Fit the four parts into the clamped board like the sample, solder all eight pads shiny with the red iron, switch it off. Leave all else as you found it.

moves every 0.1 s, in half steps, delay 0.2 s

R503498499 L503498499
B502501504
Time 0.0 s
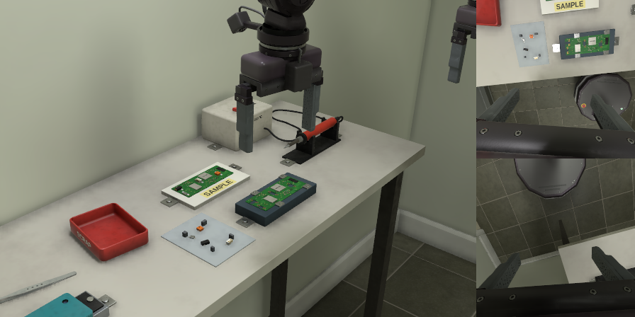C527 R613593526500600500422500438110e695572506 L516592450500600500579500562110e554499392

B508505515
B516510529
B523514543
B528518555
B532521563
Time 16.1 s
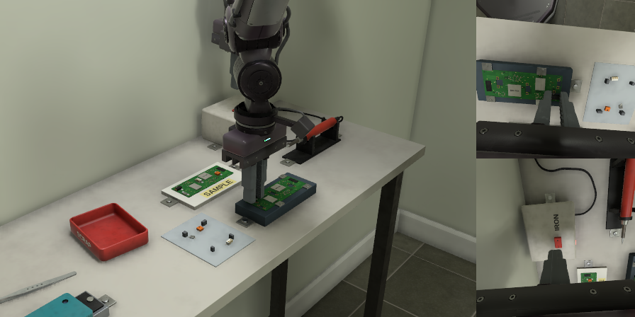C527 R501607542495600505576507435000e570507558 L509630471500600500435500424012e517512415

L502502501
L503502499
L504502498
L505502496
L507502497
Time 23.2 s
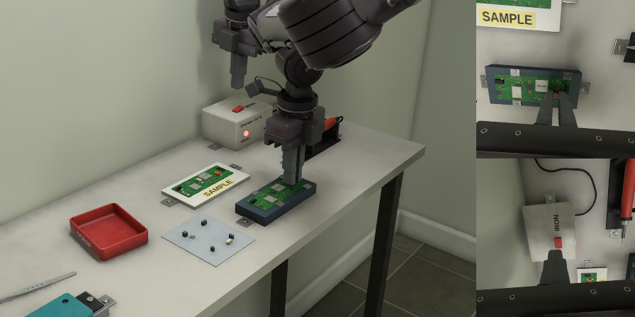C527 R501607542495600504576507435000e570507558 L526630486500600500565500576008e528539415

hold
L501498498
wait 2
L500500500
L500502500
L501504498
L501504498
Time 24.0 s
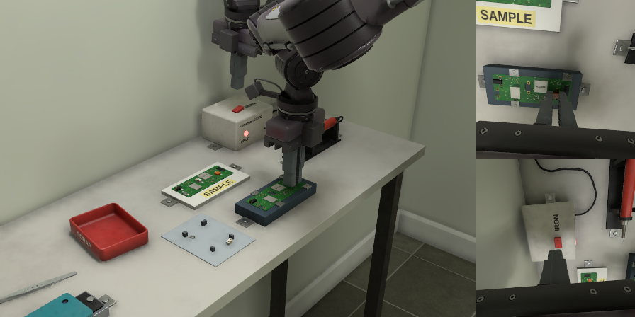C527 R501607542495600504576507435000e570507558 L526631486500600500565500576008e528539415

L501502498
L503502499
hold
hold
L503502499500498500507
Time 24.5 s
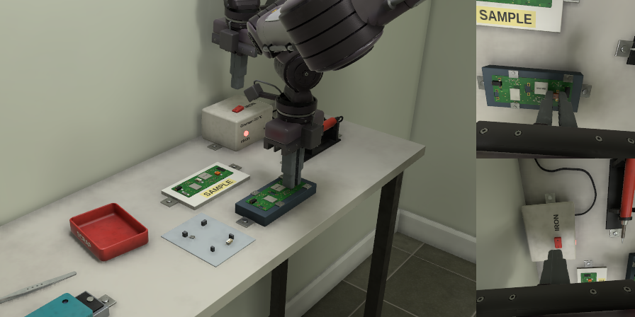C527 R501607542495600505576507435000e570507558 L526631486500600500565500576008e528539415

hold
hold
hold
hold
hold
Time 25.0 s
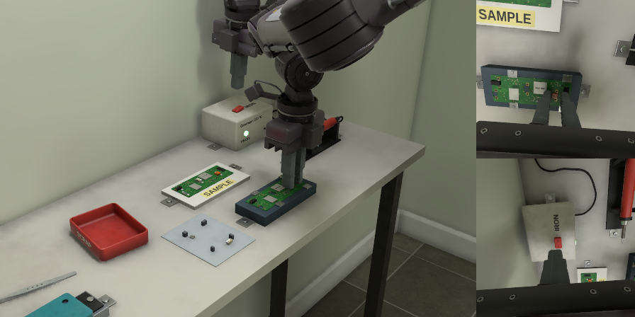C527 R501607542495600504576507435000e570507558 L526631486500600500565500576015e528540415

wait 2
L499494497500502500500
L497488493500506500497
L487482478500522500500
L475482459500540500500
L463488445500556500500
L457496436500566500500
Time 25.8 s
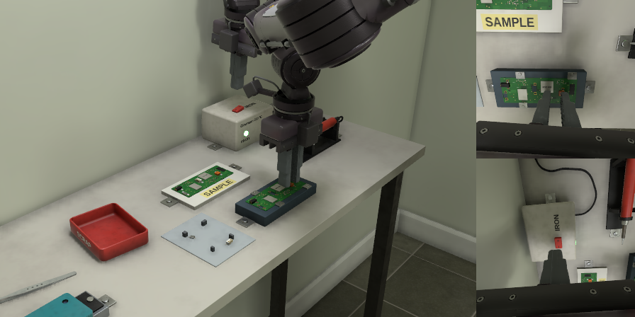C527 R501607542495600504576507435000e570507558 L524629483500600500573500568012e527538413

L454500433500570500500
L454500433500570500500
L454498433500570500500e491464457
L454500433500570500500e493464461
L456508434500570500500
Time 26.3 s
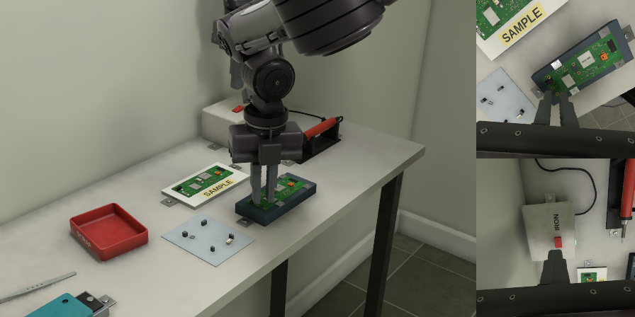C527 R501607541495600505576507435000e570507558 L511628465500600500599500511012e524530399

L457516436500568500500
L467518450500554500500
L477514468500536500500
L489508484499520502500
L497502493499508502500
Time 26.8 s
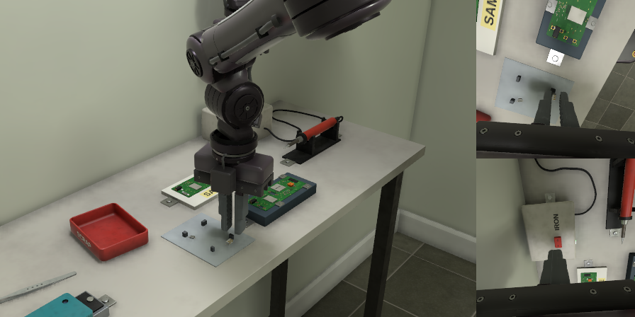C527 R501607541495600505576507435000e570507558 L500632449500600500589500455012e524523390

L502500497500502500500
hold
hold
hold
L503504502
L505508503500498500500
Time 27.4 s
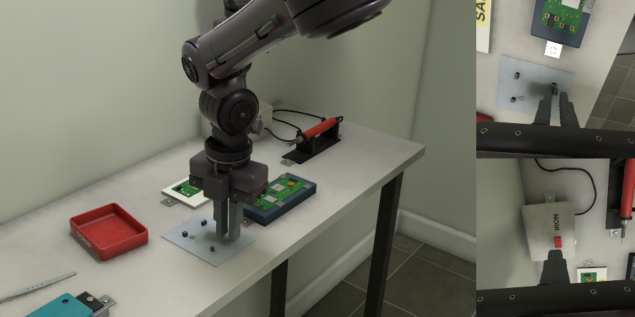C527 R501607541495600505576507435000e570507558 L499633447500600500586500449012e524523389

L503510502
L502508501
L502504501
L503502499
hold
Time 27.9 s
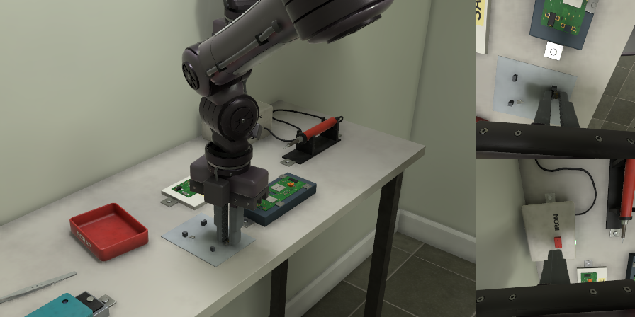C527 R501607541495600505576507435000e570507558 L499635447500600500587500450012e524524390

hold
L502498501499500502495
hold
hold
hold
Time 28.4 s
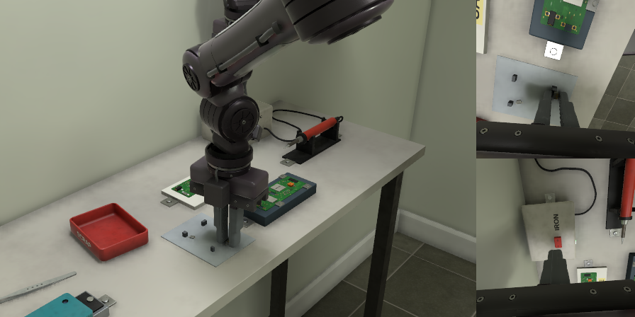C527 R501607541495600505576507435000e570507558 L499636447500600500587500450012e524525391

hold
L504498500500500500497
hold
hold
L502498501500500500507
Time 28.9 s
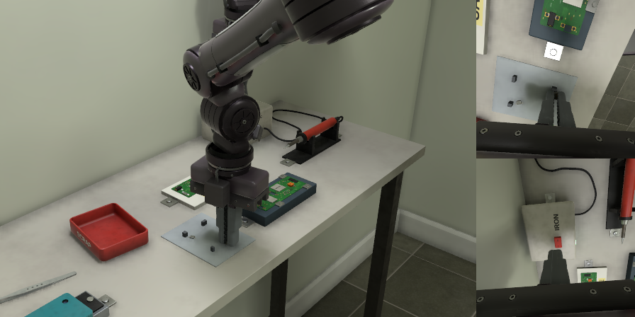C527 R501607541495600505576507435000e570507558 L499636447500600500587500450005e524525391

hold
hold
hold
L503498499
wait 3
R512502500504484498536 L502486501
R522506499509464494500 L503472502500504500500
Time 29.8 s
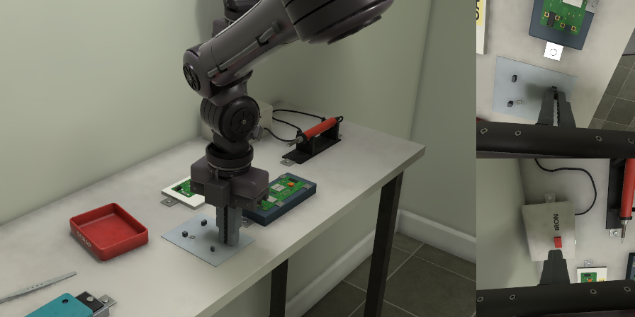C527 R501607541495600505576507435000e570507558 L499636447500600500587500450005e524525391

R531508500515442490500e489486484 L511464513500522500500
R539512500518426490500e490482489 L517464526500542500500
R539512500521420492500e494480494 L524476538500558500500e485484528
R539514500524420496500 L527490544500568500500e485488540
R537514501523420500500e509492512 L529496548500572500500e487494546
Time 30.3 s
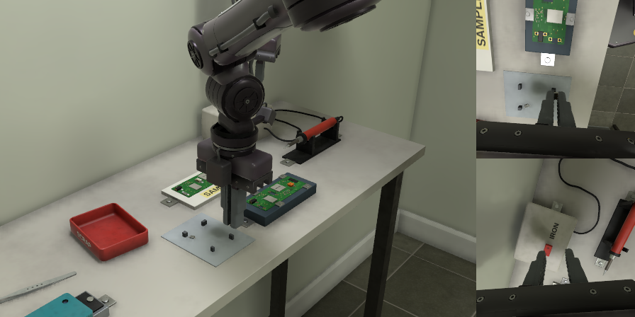C527 R508610541497599515598506480036e569504557 L501629451500600500573500432005e523522390

R535514500521420503500e516500524 L529498548500574500500e487496548
R534512497522420506500e523504532 L528498547500574500500e488494547
R533512496522420511500e532512543 L529498545500574500500e491494546
R532514494518420513500e549520555 L529498545500572500500e492492549
R530512493517420515500e562522563 L528498547500572500500e493494554
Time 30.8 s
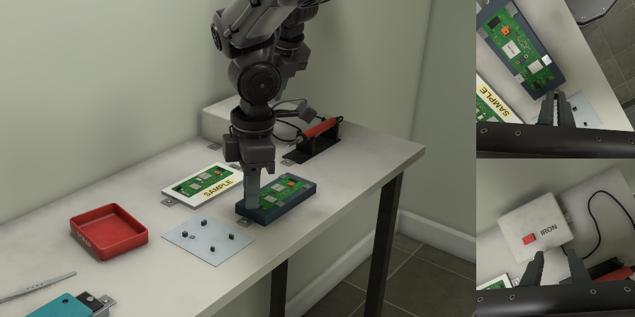C527 R517613541477593528583504555036e572501562 L508628464500600500512500401005e519519401

R531512491515420518500 L528498547500574500500e496492553
R531512488511420521500 L527500544502570501500e497490552
R527508486506424520500 L520502533502554501500
R525508485504430521500e546498532 L515504521500538500500
R526508483501430522500e574532544 L511506513500524500500
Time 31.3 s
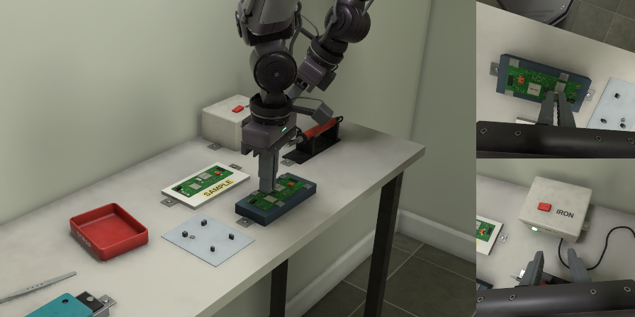C527 R525617538447584510522502597036e586501576 L515628477500600500447500415005e518516414

R532508482498426522500e585542544 L506506506500510500500
R534508483494422525500e572534532 L503506499
R538510479491418523500e562536521
R536506482490426520500e548532513
R529504487492446514500e526526504
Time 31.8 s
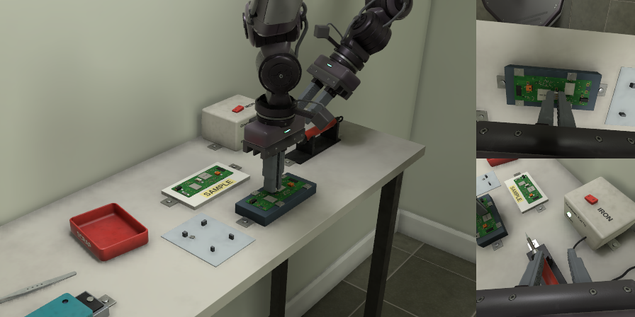C527 R533620534437573473462501592036e604507586 L517630479500600500435500424005e518516419

R518502490493466508500e512518500
R511502493495482504500e505514499
R505500496497492501500e501510498
hold
R501498498e504506500
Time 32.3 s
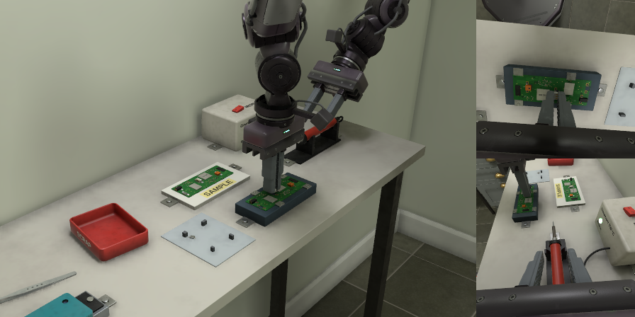C527 R539622531449563442425500566036e612512588 L517630479500600500435500424005e518516419

hold
hold
hold
hold
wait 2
R500500496 L500500496
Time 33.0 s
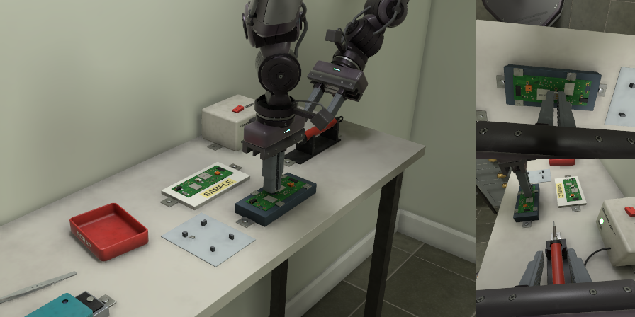C527 R539621531449563441425501566036e614513589 L517630479500600500435500424005e518517419

hold
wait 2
L501502498
R501498498 L501504498
L502504497
L502502497
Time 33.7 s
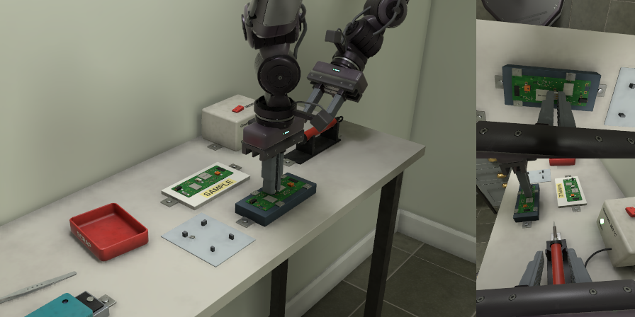C527 R539622531449563441425501566036e613513588 L517631479500600500435500424005e518517419

L502502497
L505502496
hold
L506502494
hold
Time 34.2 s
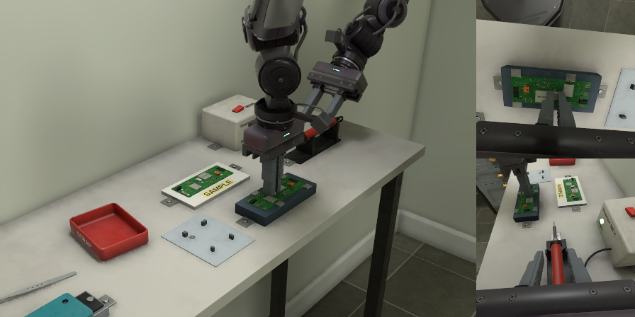C527 R539622531449563441425501566036e613513588 L517631479499600500435500424005e518517419

hold
L503502495
L502500497500502500510
L501500498500502500506
hold
hold
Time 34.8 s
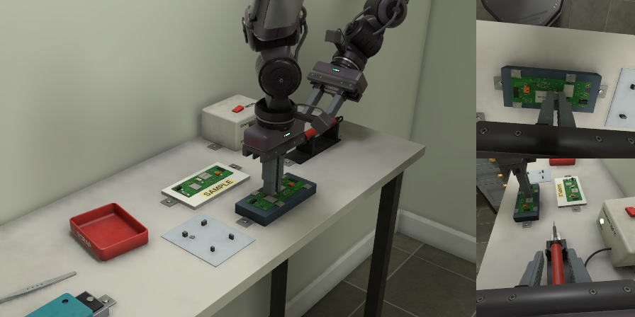C527 R539622531449563441425501566036e613513588 L517631479499600500435500424005e518517419

hold
R501498498
hold
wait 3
L501494498
L499488495500498500500
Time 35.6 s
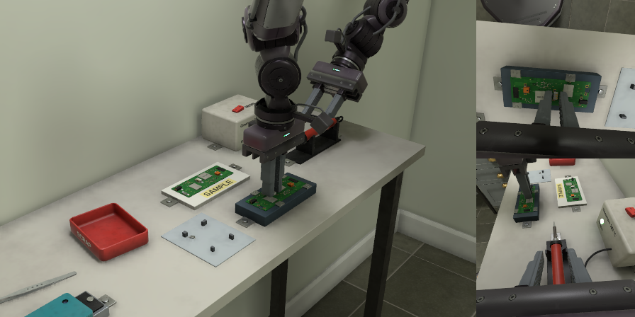C527 R539622531449563441425501566036e613513588 L517631479500600500435500424011e518517419

L481484481500492500500
L462484466500486500500
L447488449500480500500
L435496437500476500500
L430500434500476500500
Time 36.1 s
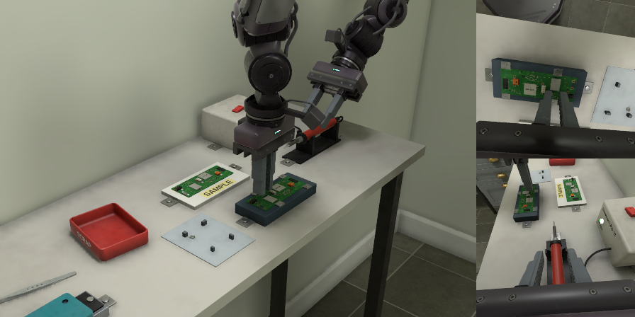C527 R539622531449563441425501566036e613513588 L511628474500600500441500419011e517515415

L431502437500476500500
L431510437500474500500
L434518439500474500500
L449518453502482501500
L468514471502488501500
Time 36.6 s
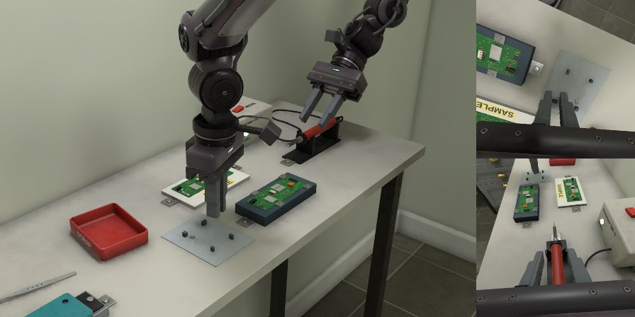C527 R539622531449563441425501566036e613513588 L492630456500600500462500407011e518515404

L484508483
L495502492
hold
L501498498500498500500
hold
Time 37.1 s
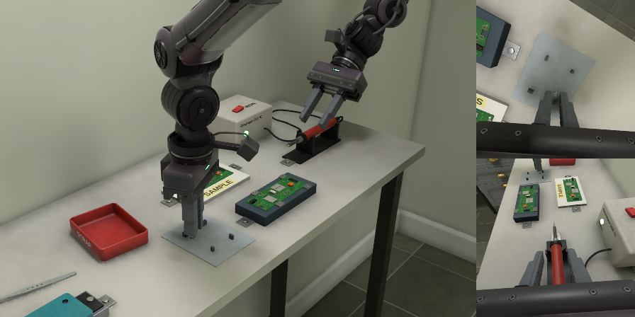C527 R539622531449563441425501566036e613513588 L485633451500600500469500405011e519517402

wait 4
L503498499
hold
L503498499
hold
hold
L503504499499498502500
L504510498
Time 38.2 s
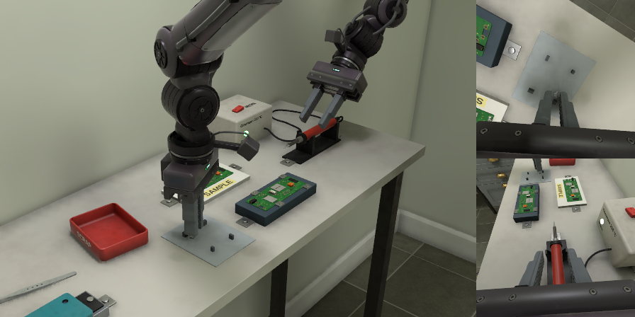C527 R539622531449563441425501566036e613513588 L485633451500600500470500405011e519517402

L504512498500498500500
L504512498
L503510499
hold
hold
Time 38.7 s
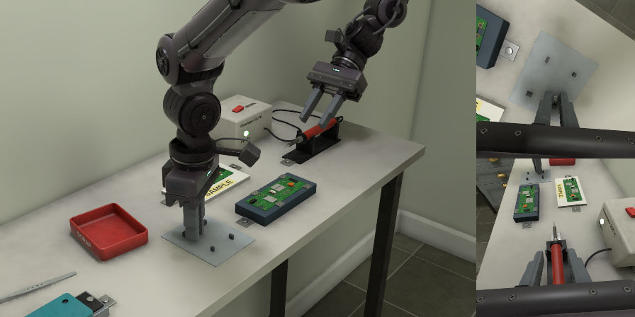C527 R539622531449563441425501566036e613513588 L485636451500600500472500404011e519518403

L501498498500500500495
hold
hold
hold
hold
hold
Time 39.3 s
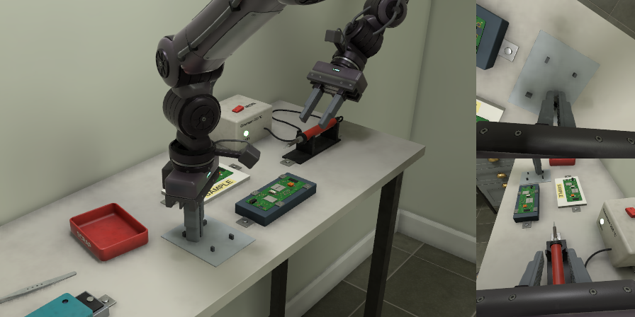C527 R539622531449563441425501566036e613513588 L485636451500600500472500404006e519519404

R501502498 L503486499
R501508498e498512496 L503474499500496500500
R503514499501498503500e499520495 L508466502500480500500
R504520500e501524494 L515464507500462500500
R501522498e495522492 L520476510500448500500
R500522500e495522492 L525490513500436500500
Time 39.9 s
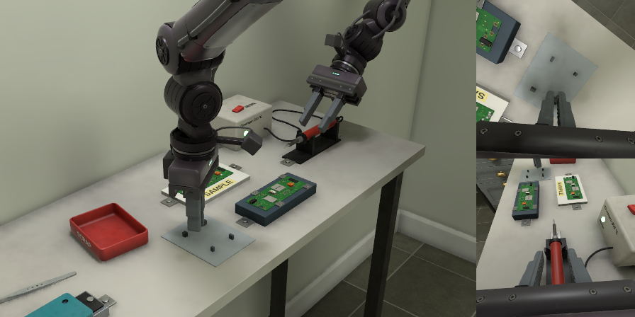C527 R539624531449563441424500565036e614515588 L486631451500600500482500402006e519516401

R500516500e499520495 L527498514500430500500e503514502
R503510499e500514496 L525500513500430500500
R503504499e499508497 L524500514500430500500
R503500499500500500464e497504498 L527500514500430500500
R501498498e497502498 L526498515500430500500
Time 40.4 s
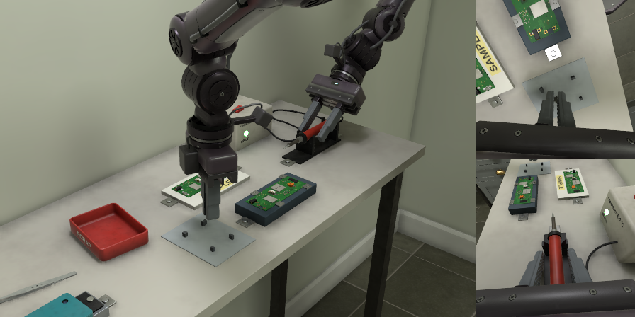C527 R539629531449563441424500565036e614520587 L492629455500600500543500410006e520518399

L524498514500430500500
L525500513500430500500
L525500513500430500500
L525498513500430500500
L524498514500430500500
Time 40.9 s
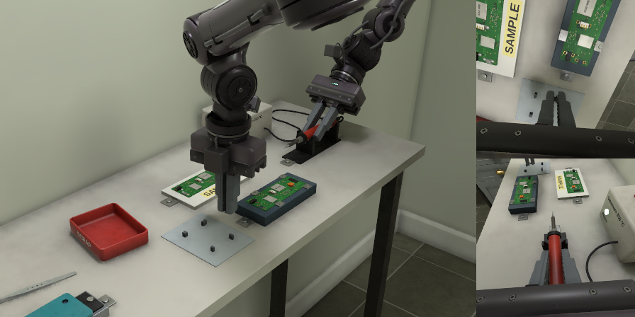C527 R539629531449563441424500565018e614521587 L499629459500600500590500456006e522524398

L524500514500430500500
L525500513500430500500
L525498513500430500500e506516506
L524498514500430500500e505514508
L526500515500430500500e507518511
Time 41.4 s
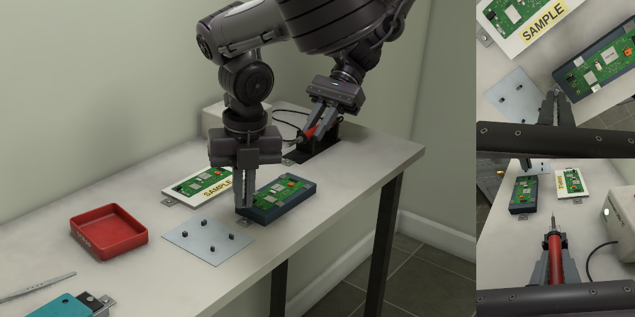C527 R539629531449563441424500565018e614521587 L505629464500600499598500522006e524530398

L524500514500432500500e509518508
L520504510500446500500
L513506506502462501500
L506508501502480501500
L503506499
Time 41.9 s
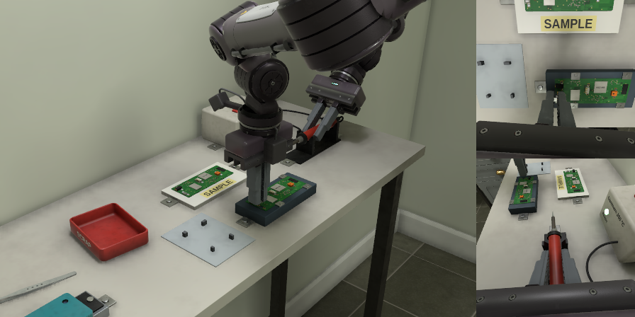C527 R539629531449563441424500565018e614521587 L511629468500600499569500572006e526534400

L502504497
hold
L501500498
hold
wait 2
L501500498
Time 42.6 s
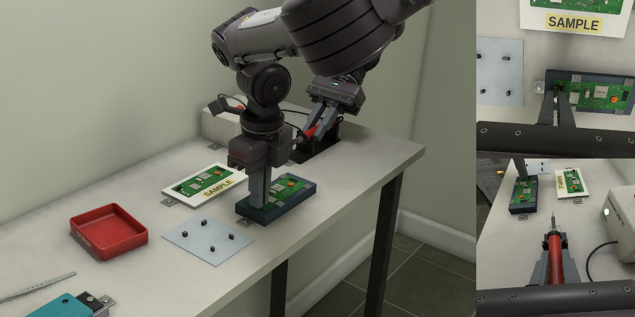C527 R539629531449563441424500565018e614521587 L511631468500600500565500576006e527536400

L501502498
L503504499
L503504499
hold
L501502498
hold
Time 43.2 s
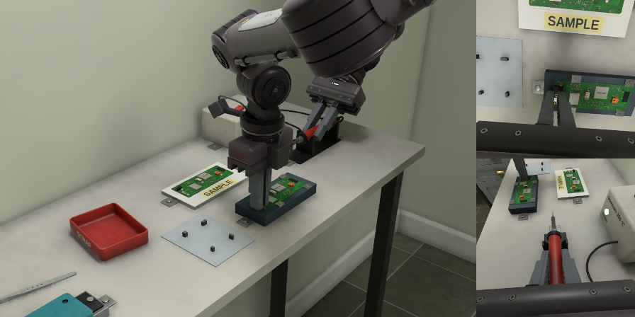C527 R539629531449563441424500565018e614521587 L511632468500600500565500576006e527536400

hold
L501498498
L501494498
hold
hold
L502502497
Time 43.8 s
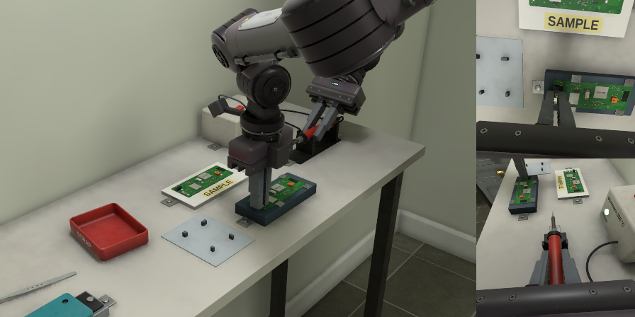C527 R539629531449563441424500565018e614521587 L511631468500600500565500576006e527536400

hold
L501504498
hold
hold
L501502498500498500510
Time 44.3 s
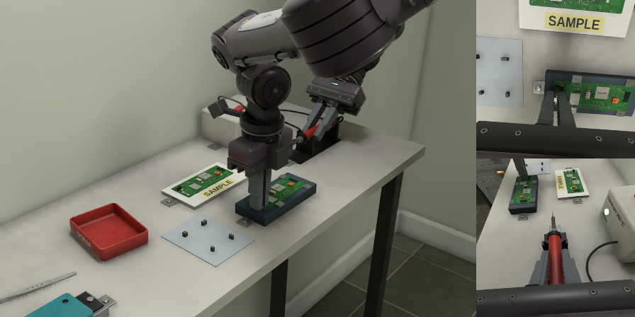C527 R539629531449563441424500565018e614521587 L511632468500600500565500576006e527536400

L501502498500498500506
L501502498500500500500
hold
hold
hold
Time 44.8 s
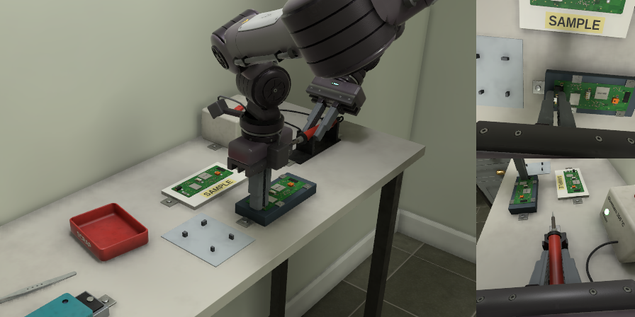C527 R539629531449563441424500565018e614521587 L511632468500600500565500576011e527536400

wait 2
R501490498 L503494499
R501480498e513494506 L498488496500500500540
R503470499e521492508 L478478487500500500540
R502464497501500498500e523488509 L460476473500500500540
R495464481506500494500 L438482460500500500540
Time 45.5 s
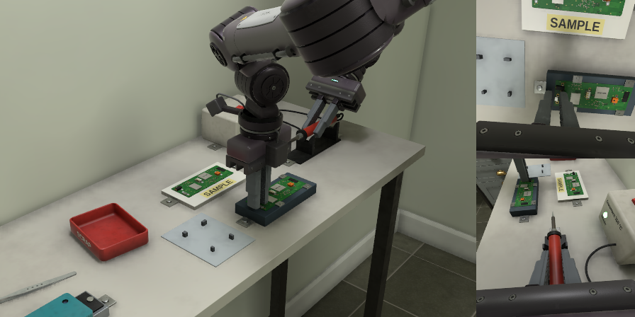C527 R539626531449563441424500565018e616520587 L510630467500600500565500576012e527536400

R488470458513500489500 L423488454500500500540
R481480435520500482500 L415492451500500500540
R476486420525498478500 L415492451500500500540
R477488414528498477500 L417492452502500501537
R479488415531500476500 L420492451
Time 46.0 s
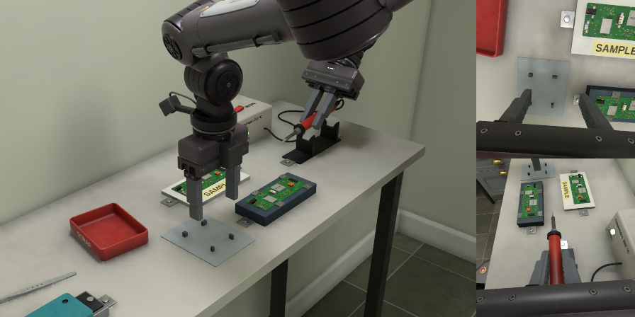C527 R536619521457574449424501565018e614516588 L490626456500600500565500576080e525531397

R479486415529500475500 L420490451
R479484415529500475500 L423490454
R479486415529500475500 L440492464
R478486417529500475500 L461494476
R482490421528500477500 L482496487
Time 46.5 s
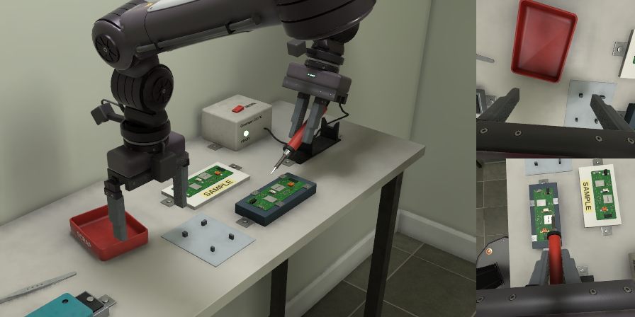C527 R529616497476593472424500564018e586515574 L468625443500600501565499576110e522527400

R487492429526500481500
R494498452515500486500 L504496500
R499502478506500494500
hold
R504500505500500500500
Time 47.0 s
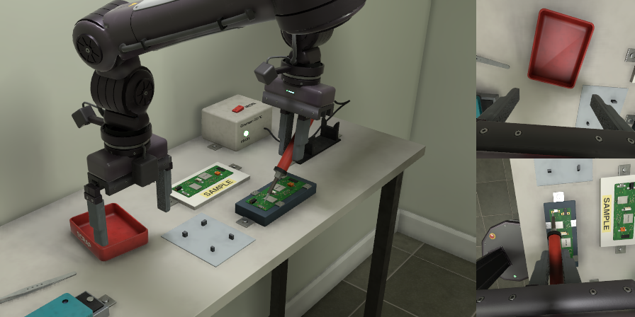C527 R524615479493599492424500565018e564514544 L464624441500600501565500576110e521526404

R503500502
hold
hold
hold
R504498505
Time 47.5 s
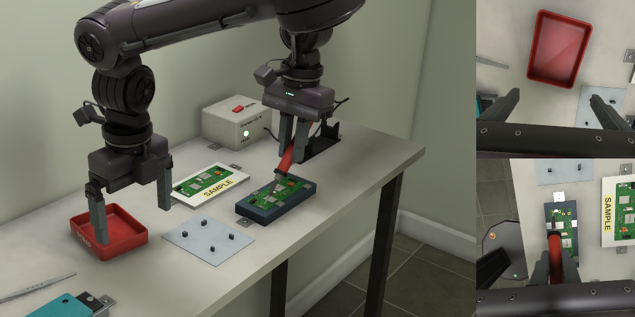C527 R524615479493599492424500565018e564514542 L464624441500600500565500576110e521526404

L506498501
R504498505
hold
hold
hold
